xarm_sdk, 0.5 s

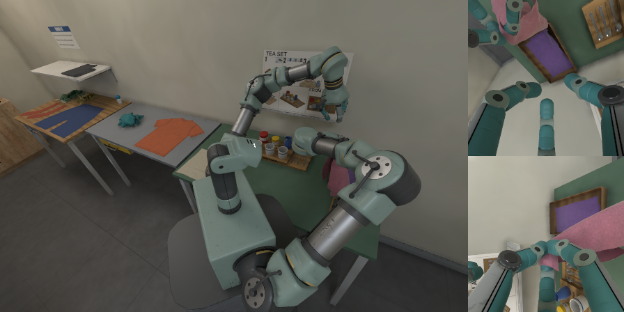R 517 152 324, 82 21 -53, -56 14 -81, 0, tips 0 -4 148, 7 4 148, -8 7 148. L 550 231 401, 29 -2 -96, -60 78 -20, 27, tips 0 34 150, 12 -8 147, -14 -7 147. Base. Camera -11 -360 892, 15 74 -66, 95 -30 -13
right.set_servo_cartesian([516.8, 151.7, 324.3, -123.2, 13.8, -84.3])
right.set_gripper_position(0)
right.move_thumb(0.0, -4.0, 148.1)
right.move_index(6.6, 4.0, 148.2)
right.move_middle(-8.2, 6.7, 148.1)
left.set_servo_cartesian([549.5, 231.2, 401.3, -168.3, 12.2, -139.8])
left.set_gripper_position(162)
left.move_thumb(0.0, 34.1, 149.9)
left.move_index(11.7, -8.3, 146.8)
left.move_middle(-14.5, -7.0, 147.3)
base.move(0.0, 0.0, 0.0)

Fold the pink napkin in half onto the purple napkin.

right.set_servo_cartesian([508.9, 143.7, 345.9, -131.0, 17.5, -85.4])
right.set_gripper_position(38)
right.move_thumb(0.0, 10.8, 139.5)
right.move_index(-10.6, -6.4, 136.7)
right.move_middle(8.8, -5.3, 136.5)
left.set_servo_cartesian([549.1, 236.5, 406.0, -168.3, 12.2, -139.8])
left.set_gripper_position(251)
left.move_thumb(0.0, 28.5, 147.0)
left.move_index(23.8, -13.6, 146.7)
left.move_middle(-24.1, -14.2, 147.0)
base.move(0.1, 0.0, 0.0)
